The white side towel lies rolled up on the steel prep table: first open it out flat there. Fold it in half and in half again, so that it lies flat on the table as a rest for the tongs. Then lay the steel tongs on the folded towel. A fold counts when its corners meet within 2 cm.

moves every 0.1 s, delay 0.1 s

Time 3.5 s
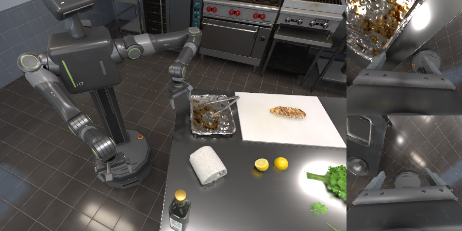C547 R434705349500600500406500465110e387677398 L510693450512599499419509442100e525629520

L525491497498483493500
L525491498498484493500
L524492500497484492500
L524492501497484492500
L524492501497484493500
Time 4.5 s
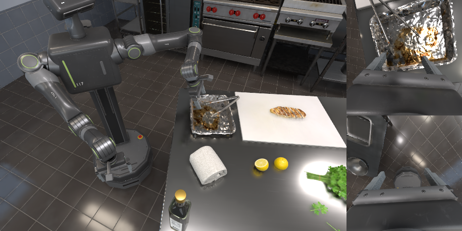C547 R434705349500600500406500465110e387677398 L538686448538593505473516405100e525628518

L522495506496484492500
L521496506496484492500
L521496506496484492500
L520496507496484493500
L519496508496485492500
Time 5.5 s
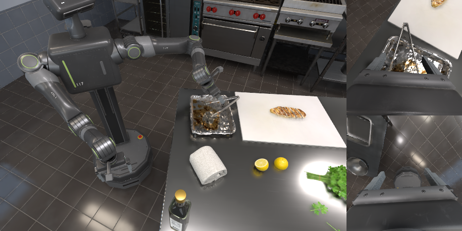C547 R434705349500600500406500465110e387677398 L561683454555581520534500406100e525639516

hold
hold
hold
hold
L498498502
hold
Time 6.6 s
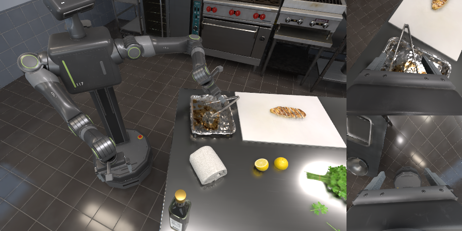C547 R434705349500600500406500465110e387677398 L561684455556581520535500406100e525638517

L508538503
L504525502500500500500
L501519502
L499516501
L499510501
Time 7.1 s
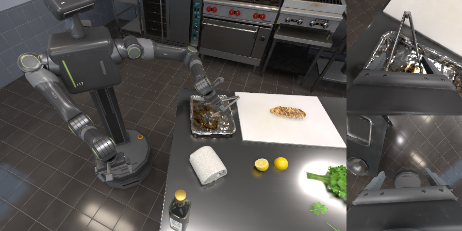C547 R434705349500600500406500465110e387677398 L565701456555581520535500406100e521656517

hold
hold
L499498501500500500460
L499498501500500500460
L499498501500500500460
hold
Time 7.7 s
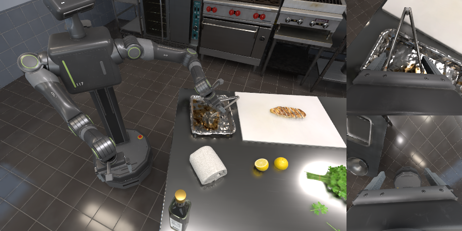C547 R434705349500600500406500465110e387677398 L565703456555581521535500406100e520659516

hold
hold
hold
L498498501500500500490
L498498501500500500490
L499498501500500500490
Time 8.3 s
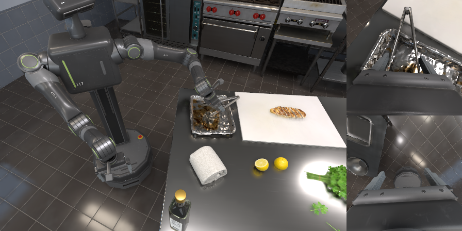C547 R434705349500600500406500465110e387677398 L565703456555581521535500406084e520659516

L499499501500500499490
L499499501500500499490
L498499501500500500490
L498498501499500500490
L499498501499500500490
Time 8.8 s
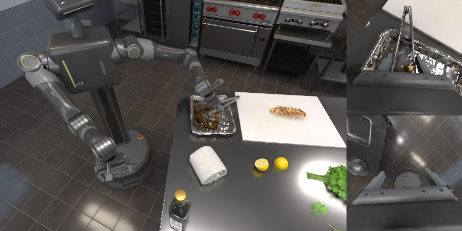C547 R434705349500600500406500465110e387677398 L565703456555581521535500406061e520659516

L499499501500500500490
L499499501500500500490
L498498501500500500490
L498498501500500500490
L499498501500500500490
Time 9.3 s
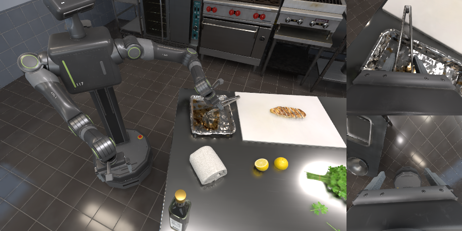C547 R434705349500600500406500465110e387677398 L565703456555581521535500406051e520659516

L499499501500500500490
L499499500500500500490
hold
L499498501500500499490
L498498501500500499490
L498499501500500500490
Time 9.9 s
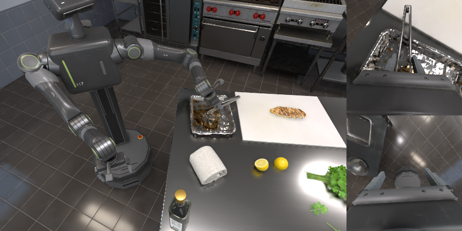C547 R434705349500600500406500465110e387677398 L565703455555581521535500406042e520659516

hold
L499498501500500500490
L499498501500500500490
L499498501500500500490
L499498501499500500490
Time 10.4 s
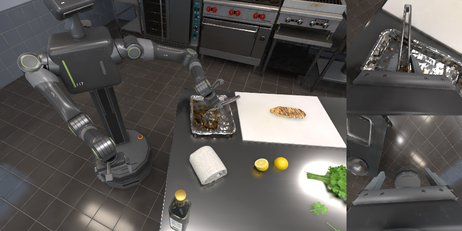C547 R434705349500600500406500465110e387677398 L565703456555581521535501406031e520659516

L499499501499500499490
L498499501500500499490
L498499501500500500490
L499499501500500500490
L499498501500500500493
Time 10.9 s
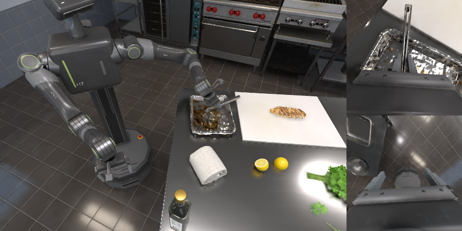C547 R434705349500600500406500465110e387677398 L565703455555581520535500406015e520659516

L499498501500500500493
L499499501500500500493
hold
hold
L502485502
L508472503
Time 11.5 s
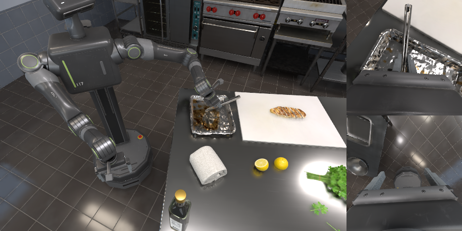C547 R434705349500600500406500465110e387677398 L565703456555581520535500406014e520659516

L518471505500502501500
L528477508499504502500
L538484511499506503500
L545489512499508503500
L548493513499509503500
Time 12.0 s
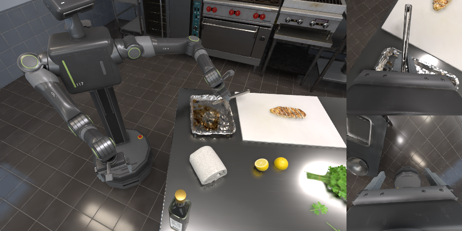C547 R434705349500600500406500465110e387677398 L578691458553583517529501404013e524639519

L547496513499509503500
L543500513499508503500
L540504513499508502500
L538507512500508501500
L537508512500507501500
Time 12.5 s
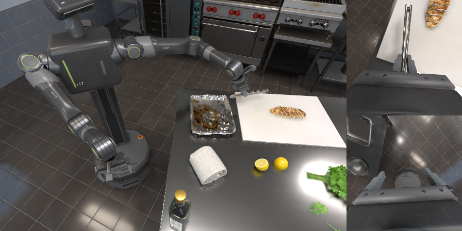C547 R434705349500600500406500465110e387677398 L604691465549587507514500401014e526640515

L534508511500507501500
L531508510500506501500
L521506506500505501500
L506503502
hold
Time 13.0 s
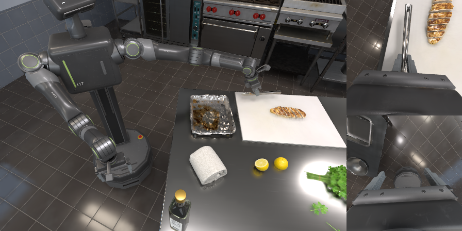C547 R434705348500600500406500465110e387677398 L623695471547588500502499400014e528646497

L496499501
hold
hold
hold
hold
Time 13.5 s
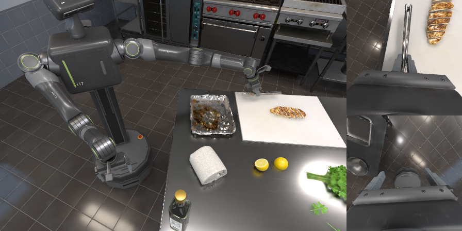C547 R434705349500600500406500465110e387677398 L623695471547588500501500400014e528646496

L495498500
R498499501
hold
L497497501500500500500
hold
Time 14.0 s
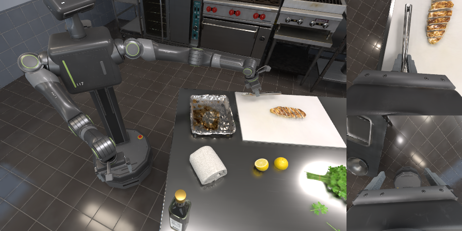C547 R434705349500600500406500465110e387677398 L623696470547588500501500400014e528647497

L497499501
L498507501
L498514502
L499518502500500500500
L499516502
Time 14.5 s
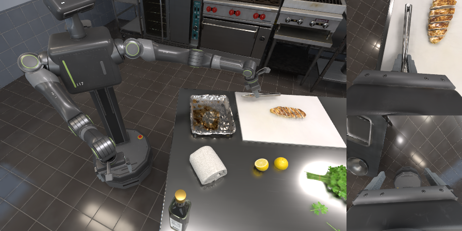C547 R434705349500600500406500465110e387677398 L623699470547588500501500400014e528648495

L498509500
L497501501
L497499501500500500500
hold
L497499501
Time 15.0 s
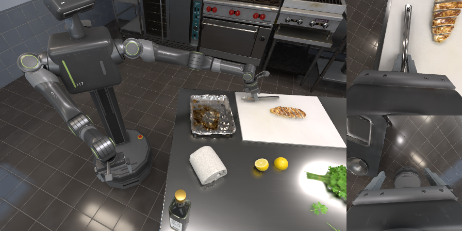C547 R434705349500600500406500465110e387677398 L624704471546589501501500400014e528649491

hold
hold
L497499501500500499540
L497499501500500499540
L497499501500500499540
L497499501500500499540
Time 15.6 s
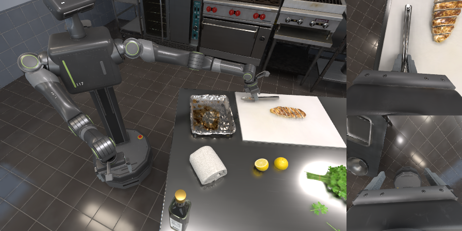C547 R434705349500600500406500465110e387677398 L624704470546589501501500400014e528649491

L497498501500500500540
L497497501500500500540
L497497501500500499540
L497498501500500499540
L497498502500499500540
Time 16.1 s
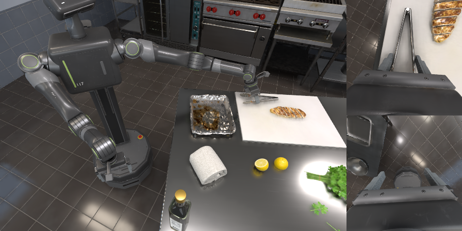C547 R434705348500600500406500465110e387677398 L624704470546589501501500400069e528650491

L496498501500500500527
hold
hold
hold
hold
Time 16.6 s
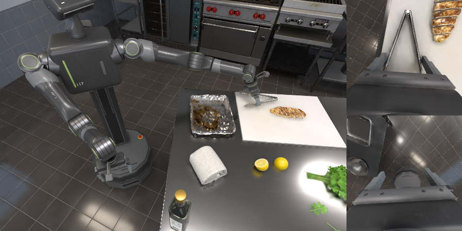C547 R434705349500600500406500465110e387677398 L624704470546589501501500400106e528650491

L496495501
L492482501
L485469501499499500500
L475464501499499501500
L467464500499500503500
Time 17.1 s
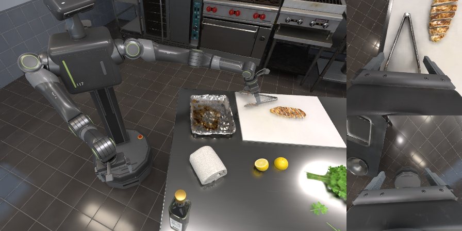C547 R434705348500600500406500465110e387677398 L621698470546589501502500400110e528648499

L460466499500500506500
L459470499500500507500
L472482499500500505500
hold
L497499501499500501500
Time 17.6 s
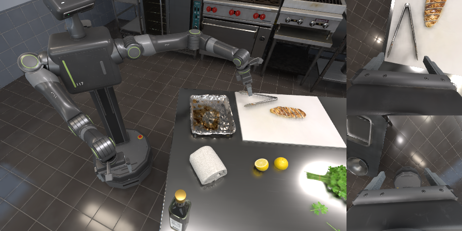C547 R434705349500600500406500465110e387677398 L604682469539592501502501400110e526630516

hold
hold
hold
hold
L498498503
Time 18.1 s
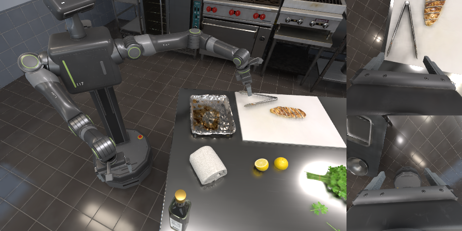C547 R434705349500600500406500465110e387677398 L604683469538592501502500400110e526629516

L498498504
L498498503
hold
hold
hold
R499496501 L497495502
